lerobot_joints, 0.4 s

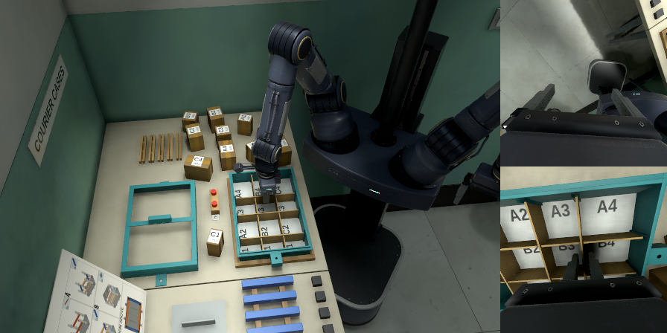R joints -15 37 -28 125 -10 19 52, 361 -239 42, 0 0 -100, -77 -64 0, 18. L joints -17 -14 -21 113 -26 80 1, 289 333 311, 0 0 -100, 0 -100 0, 110. Torso joints 578. Base. Camera 1108 196 1135, -56 -37 -74, -55 84 0
{"right_j1.pos": -15.2, "right_j2.pos": 37.1, "right_j3.pos": -28.0, "right_j4.pos": 124.5, "right_j5.pos": -10.2, "right_j6.pos": 19.5, "right_j7.pos": 52.4, "right_grip.pos": 17, "left_j1.pos": -17.3, "left_j2.pos": -14.3, "left_j3.pos": -21.3, "left_j4.pos": 113.0, "left_j5.pos": -25.6, "left_j6.pos": 80.2, "left_j7.pos": 0.9, "left_grip.pos": 100, "t1.pos": 577.6, "forward.pos": 0.0, "left.pos": 0.0, "turn_left.pos": 0.0}

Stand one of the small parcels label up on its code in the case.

{"right_j1.pos": -17.3, "right_j2.pos": 33.3, "right_j3.pos": -28.8, "right_j4.pos": 113.0, "right_j5.pos": -7.7, "right_j6.pos": 34.7, "right_j7.pos": 54.2, "right_grip.pos": 16, "left_j1.pos": -17.3, "left_j2.pos": -14.2, "left_j3.pos": -21.4, "left_j4.pos": 112.9, "left_j5.pos": -25.6, "left_j6.pos": 80.2, "left_j7.pos": 0.9, "left_grip.pos": 100, "t1.pos": 577.5, "forward.pos": 0.0, "left.pos": 0.2, "turn_left.pos": 0.0}
